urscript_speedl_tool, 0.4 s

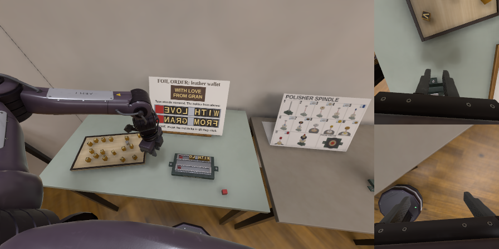R 660 570 -40, 0 100 1, 83 1 -56, 110. L -145 564 330, 1 100 1, 30 -1 95, 24. Base. Head 11 49. Camera 655, 0 75 66, 100 0 0

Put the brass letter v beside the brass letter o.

speedl(in_tool([-0.001, -0.001, -0.001, 0.00, 0.00, 0.00]), a=5) # right
rq_move(0) # right
speedl(in_tool([0.222, -0.063, 0.018, 0.02, -0.01, 0.29]), a=5) # left
rq_move(200) # left
set_base([0.000, 0.000, 0.000])
set_head([0.00, 0.00])
